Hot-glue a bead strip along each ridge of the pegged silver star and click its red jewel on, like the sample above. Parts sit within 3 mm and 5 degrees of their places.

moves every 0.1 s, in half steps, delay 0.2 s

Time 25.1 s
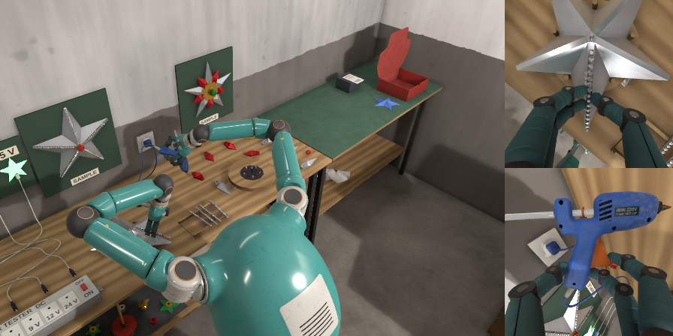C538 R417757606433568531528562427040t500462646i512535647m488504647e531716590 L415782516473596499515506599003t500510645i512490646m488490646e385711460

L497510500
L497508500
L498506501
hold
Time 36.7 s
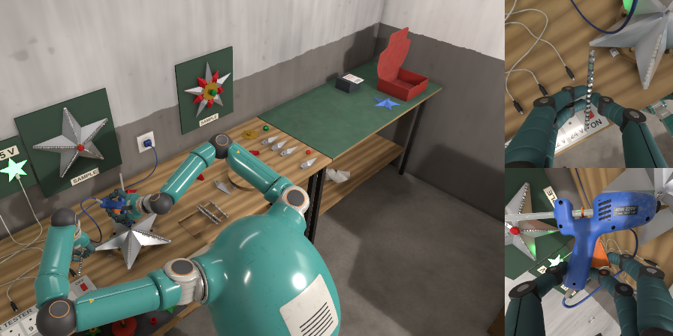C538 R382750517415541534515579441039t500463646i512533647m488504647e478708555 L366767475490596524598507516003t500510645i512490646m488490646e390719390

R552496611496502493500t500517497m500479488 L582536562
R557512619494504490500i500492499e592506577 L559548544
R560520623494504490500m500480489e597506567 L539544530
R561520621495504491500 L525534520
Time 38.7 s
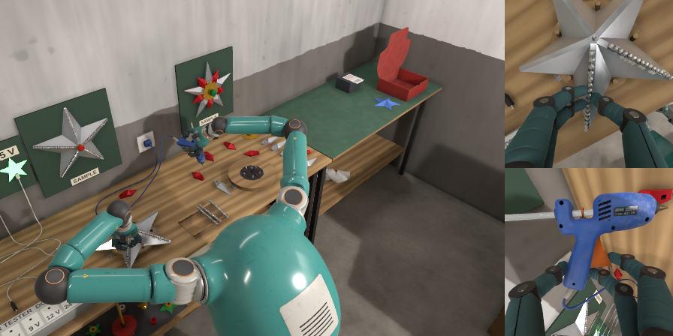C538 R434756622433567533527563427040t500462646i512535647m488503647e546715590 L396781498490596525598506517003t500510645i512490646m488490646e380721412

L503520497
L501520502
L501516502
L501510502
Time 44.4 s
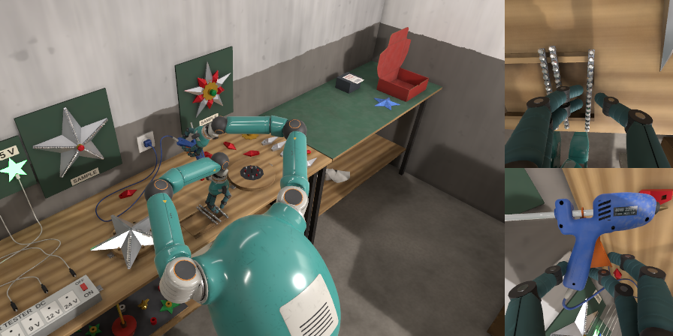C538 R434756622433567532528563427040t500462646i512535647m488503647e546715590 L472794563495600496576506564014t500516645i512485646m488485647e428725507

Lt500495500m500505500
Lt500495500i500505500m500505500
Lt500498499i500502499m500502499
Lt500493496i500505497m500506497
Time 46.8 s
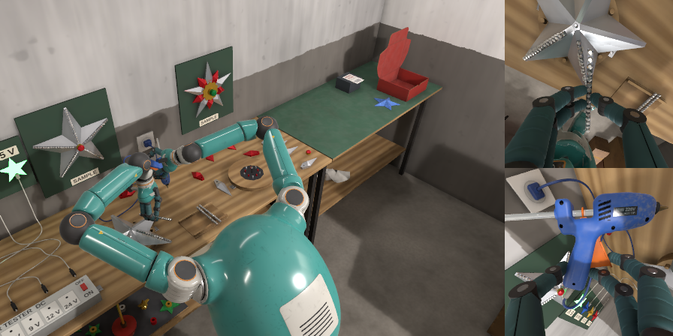C538 R403748572422553534521573435040t500462646i512535647m488503647e518709584 L415763516511599496528501596003t500510645i512490646m488490646e383710453

R430482384506496510500 L389500410498468494500
R429484382506496510500 L388502409498468494500
R435496393505496509500 L391502409498470494500
R448514411504498505500e429508432 L391502409498470494500
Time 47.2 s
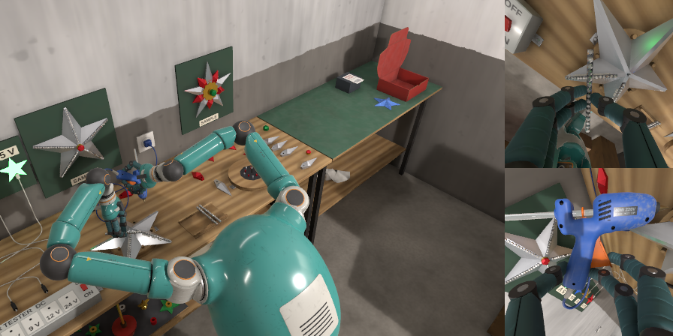C538 R389744549418546533518576438040t500462646i512535647m488503647e496707573 L394763499516599498508501600003t500510645i512490646m488490646e379715426

R457528429503500503500e441512440 L391500412499468496500e516506436
R462536437 L391500412499468496500
R470536449 L392500411498470494500
R477530464 L392504411498470494500
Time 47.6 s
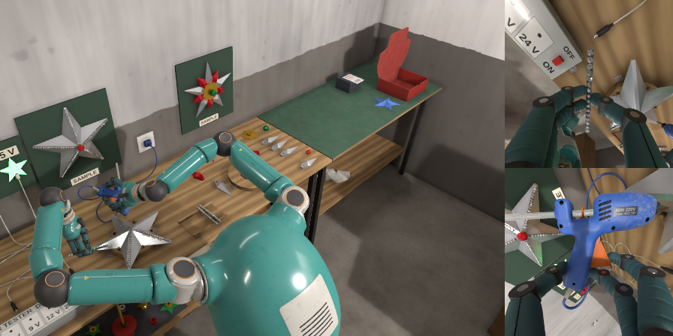C538 R375748526415541534515579441040t500462646i512535647m488503647e480709558 L367764477521598502481502598003t500510645i512490646m488490646e382718409

R487518479 L404502421497472497500
R495508491 L427500439497480497500
L456500464499488498500
L481500487
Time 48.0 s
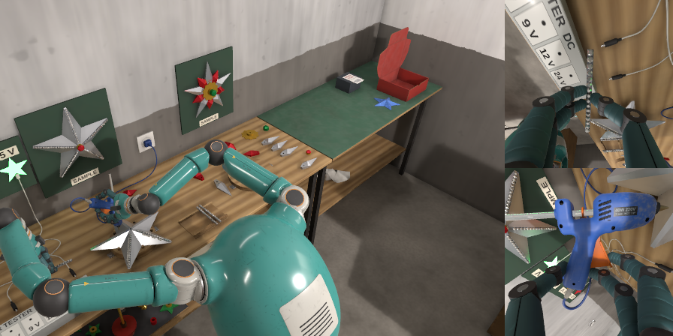C538 R371753519415541534515579441040t500462646i512535647m488503647e473714551 L345764458525597506460505591003t500510645i512490646m488490646e383720403

hold
L500500503498500501500
hold
hold
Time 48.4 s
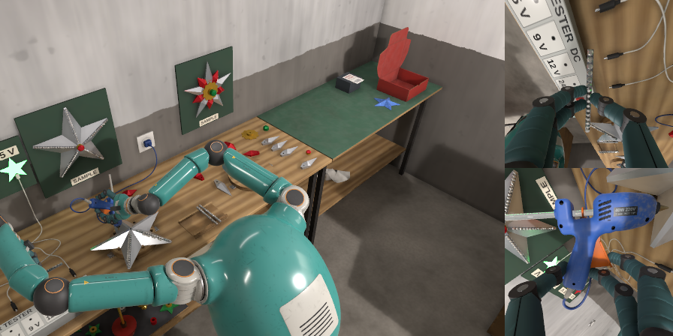C538 R371753519415541534515579441040t500462646i512535647m488503647e473714550 L341764455526596506457506590003t500510645i512490646m488490646e382720404

hold
R500500494t500527493i500483496m500472482
R501504489500498500500t500539486i500473492m500464474
R497504490t500541485i500472492m500463473
R489504491i500477494m500462472
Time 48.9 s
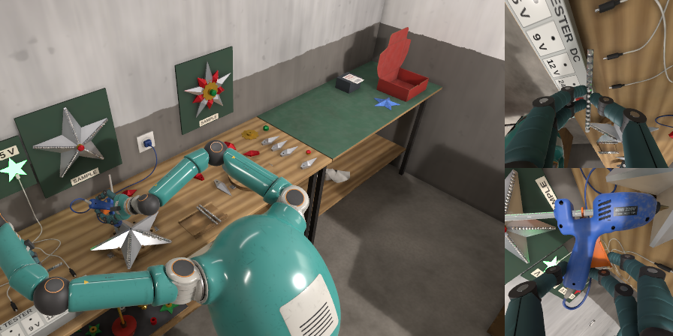C538 R371753519415541534515579441040t500462646i512534647m488503647e473714550 L341764455525597506457506590003t500510645i512490646m488490646e382720405

R476506487t500541484i500482495m500462471
R463510481i500484496m500461471
R458512478
R455512478
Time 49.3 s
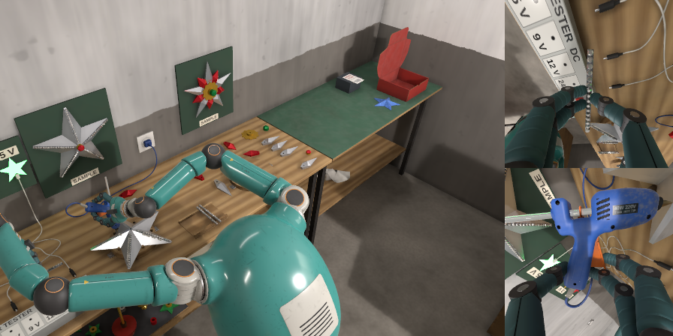C538 R367755516415541533515579441035t500464645i512527646m488504647e471716548 L341764456525597506457506590003t500510645i512490646m488490646e382720405

R454512476
R454514476
R458512478
R462510480
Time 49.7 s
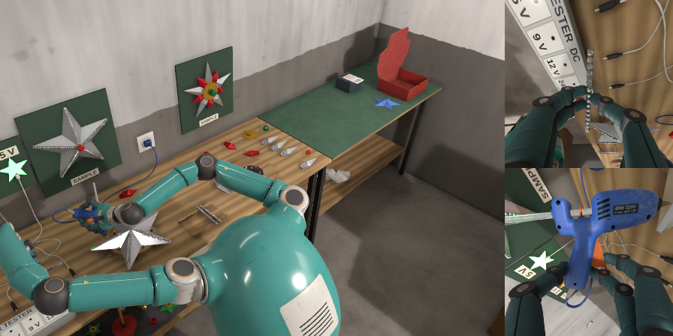C538 R357758511415541533515579440035t500464645i512528646m488504647e465721538 L341764455525597506457506590003t500510645i512490646m488490646e382720405

R471508485
R481506490
R489502496
hold
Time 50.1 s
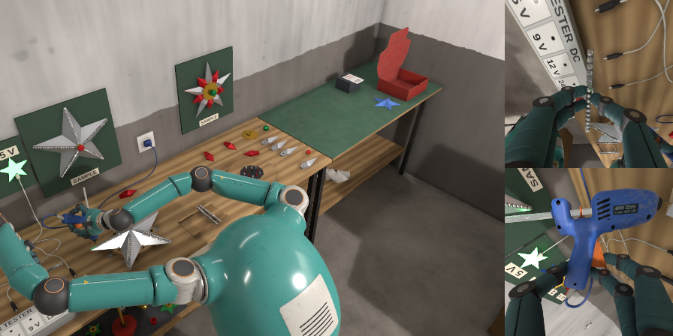C538 R349760507415541533515579440035t500464645i512528646m488504647e461726528 L341764455525597506457506590003t500510645i512490646m488490646e382720405

hold
hold
R503500500t500535489i500487497m500466477
R504496502t500528492i500492498m500470480
R509486511t500525495i500495499m500472483e505480512
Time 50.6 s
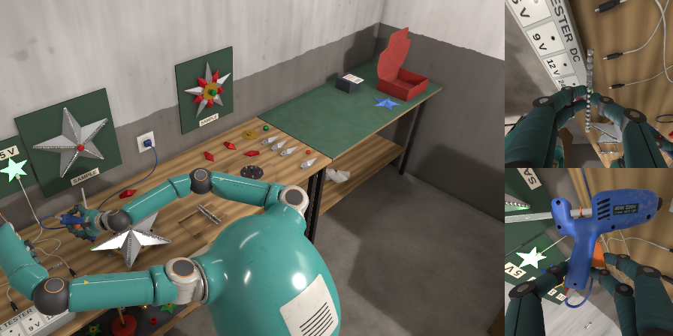C538 R348760507415541533515579440035t500464645i512528646m488504647e461727527 L341764455525597506457506590003t500510645i512490646m488490646e382720405

R515472521t500522496i500495499m500474484 L503500503
R524458535t500520496m500475485 L516502525
R532450547t500519496m500476486 L533506554t500488495i500511496
R543454563497502497500i500492498m500477487 L551510588e492492528
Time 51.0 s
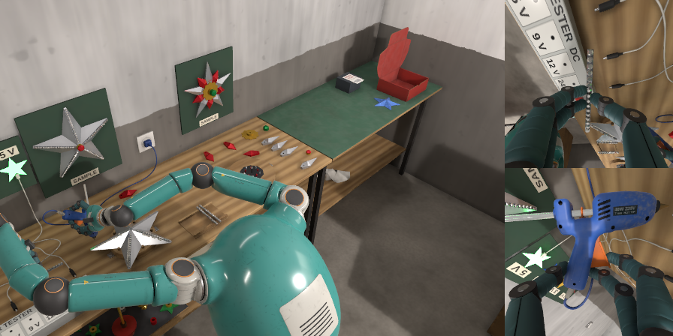C538 R350758509415541533515579441038t500463646i512532647m488504647e462724530 L341764456525597506457506590003t500510645i512490646m488490646e382720405

R555466577498502494500t500518497m500478488 L566512612
R566484593498502494500t500517497i500492499m500479488 L573512622500502503500
R574502605495502491500i500492499e565478597 L573516622
R576510608494504490500m500479489e573482592 L570520619
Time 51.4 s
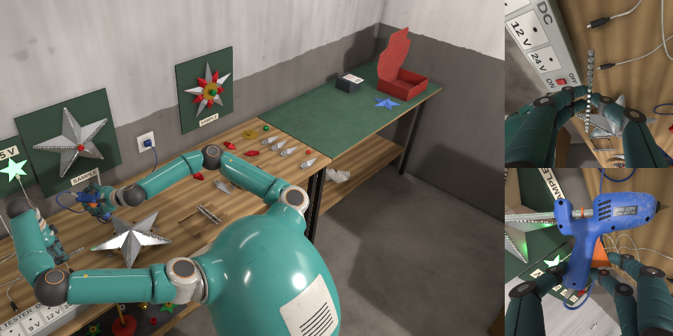C538 R362748525416543533516578439039t500462646i512534647m488504647e470715545 L353767477525597506457506590003t500510645i512490646m488490646e381719410

R576510608495504491500t500517497e578490586 L566526609
R576510608495504491500m500480489e583494579 L553538586
R576510608495504491500t500516497e587496571 L539548564
R575510607497502490500e590498563 L526544543
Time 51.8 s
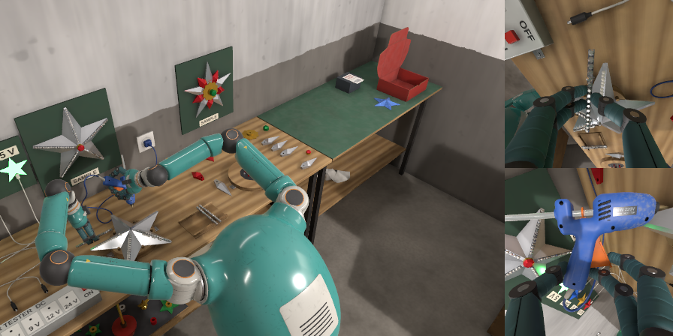C538 R379750549420550533520574436040t500462646i512534647m488504647e486712566 L369772502524597505458506590003t500510645i512490646m488490646e378720426

R575510607495502488500e589500553 L516534528
R576508608494504490500e591502546 L506518513
R576508608495504491500e593504539 L501506502
R576510608495504491500e588504530
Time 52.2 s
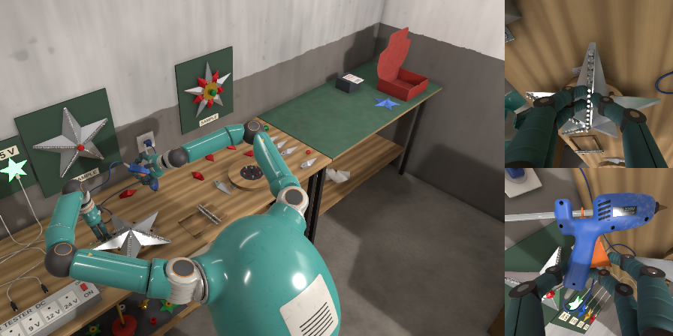C538 R396752573425557533524570432040t500462646i512534647m488504647e506712581 L374781510524597505458506590003t500510645i512490646m488490646e377722434

R576512608497504490500e586508524
R576508608497504490500e578510518
R574508605495504491500e570506511
R560506586496504493500
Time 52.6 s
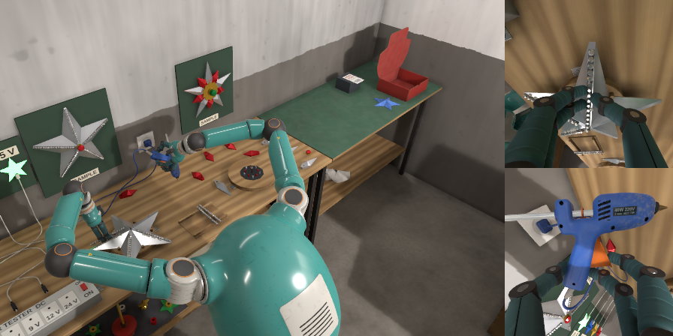C538 R413755597430563532527566429040t500462646i512534647m488504647e526713588 L374781510524597506457506590003t500510645i512490646m488490646e377722434

R543506560498502494500 L500500500
R520502530
R506498510
hold
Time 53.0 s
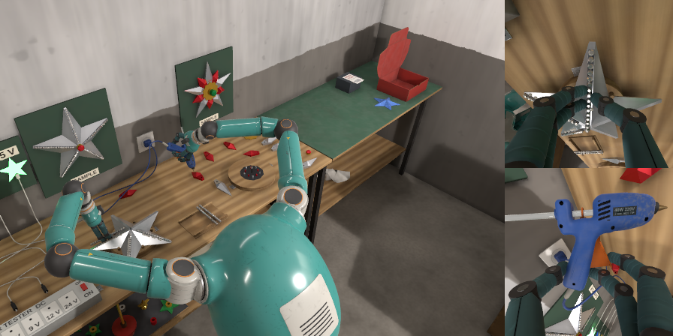C538 R425757614433568532528562427040t500462646i512534647m488504647e538715590 L374781510524597506457506590003t500510645i512490646m488490646e377722434

hold
hold
L497506500
L494512500
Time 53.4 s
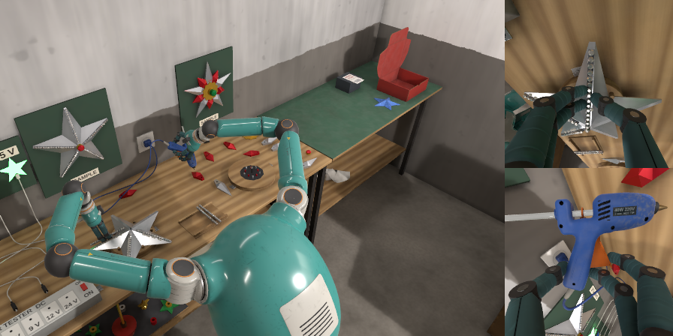C538 R425757614433568532528562427040t500462646i512534647m488504647e538715590 L374781510524597506457506590003t500510645i512490646m488490646e377722434

L497518500
L500520500501500502500
L501516502
L501510502
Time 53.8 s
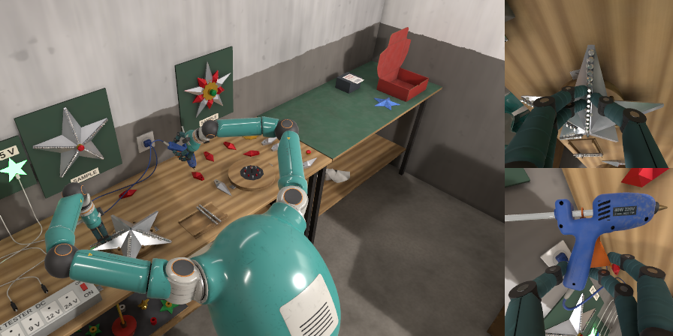C538 R425757614433568532528562427040t500462646i512534647m488504647e538715590 L373783510524597505457506590003t500510645i512490646m488490646e376723434

L501508502
L503506500
L503508500
hold
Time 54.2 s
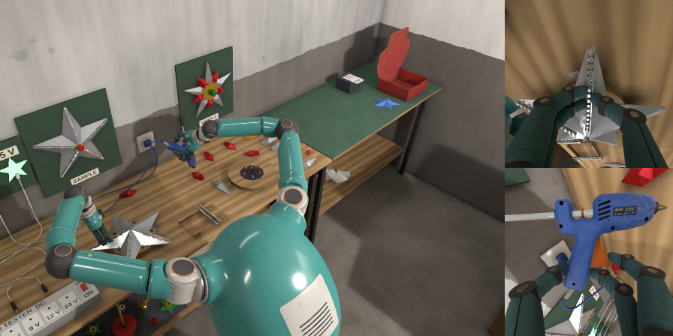C538 R425757614433568532528562427040t500462646i512534647m488504647e538715590 L373786511524597506457505590003t500510645i512490646m488490646e376724434

hold
L501510502
L501512502
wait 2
L501508502t500494497i500505498m500505498
L503506500t500501500i500501500m500501500
L503504500t500502500i500499500m500499500
L501498502t500503500i500497500m500497500
L501482502i500496500m500496500
L501460502t500502500
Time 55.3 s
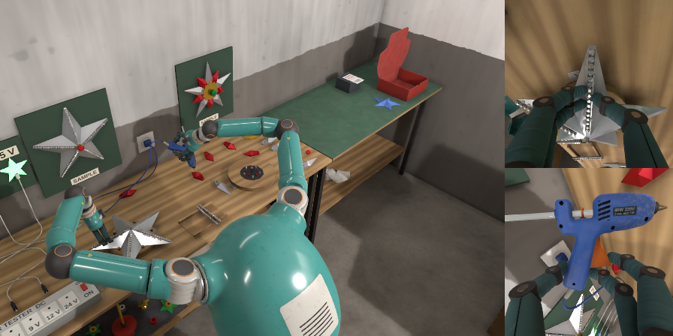C538 R425757614433568532528562427040t500462646i512534647m488504647e538715590 L374786511524597506458505590005t500512645i512490646m488490646e376724434

L504432502
L515418505500504500500t500501500e510466505
L548432522501520504500t500501500
L582456541502538509500
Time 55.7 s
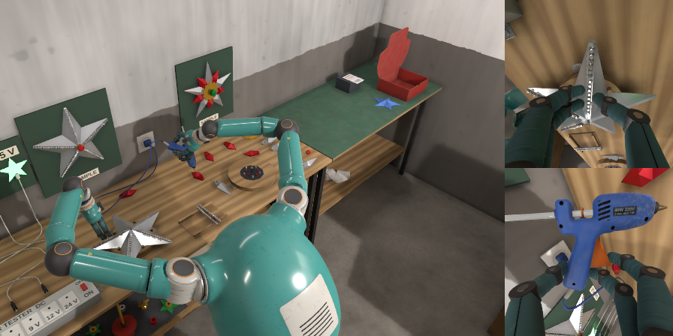C538 R425757614433568532528562427040t500462646i512534647m488504647e538715590 L374777511524597506457505590011t500514645i512486646m488486646e377722434

L602478552503548510500
L612494557503552510500
L615500557503552510500e520486575
L616500556505552509500e526484580
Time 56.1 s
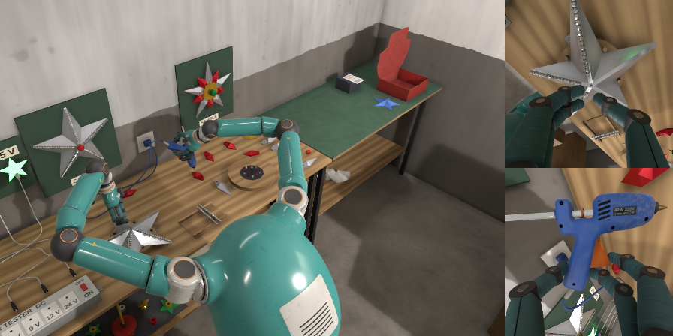C538 R425757614433568532528562427040t500462646i512534647m488504647e538715590 L393766520519598502486501599012t500515645i512486646m488486646e379716442

L617500558505552509500e533486585
L617500558503552510500e542488593
L616500556503552510500e551490593
L616502556505552509500e559490591
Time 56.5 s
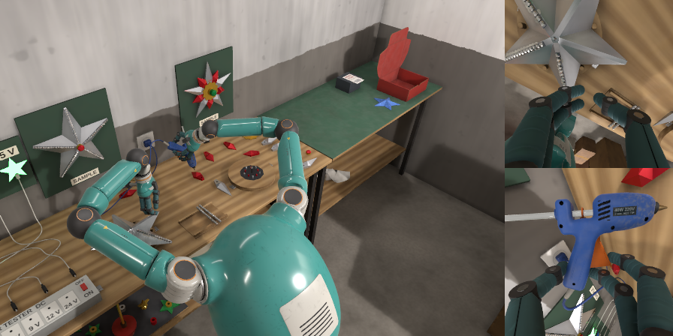C538 R425757614433568532528562427040t500462646i512534647m488504647e538715590 L418767533511599499526499597012t500515645i512486646m488486646e385713461

L613506556506552510500
L611514553506550510500
L594530546504534507500
L574544537501514502500
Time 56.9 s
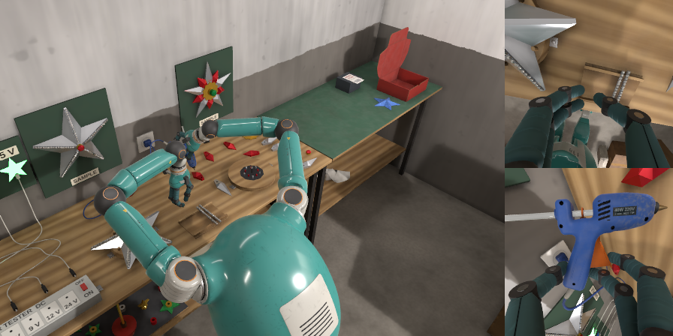C538 R425757614433568532528562427040t500462646i512534647m488504647e538715590 L440767543503600499558499582012t500515645i512486646m488486646e398711481

L559554529500504500500
L549558524
L540550519
L527536514
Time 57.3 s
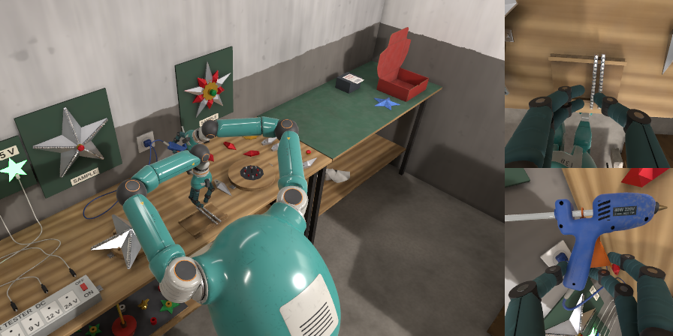C538 R425757614433568532528562427040t500462646i512534647m488504647e538715590 L459778553499600499571501571012t500515645i512486646m488486646e410715495

L514520507
hold
L500500500
hold
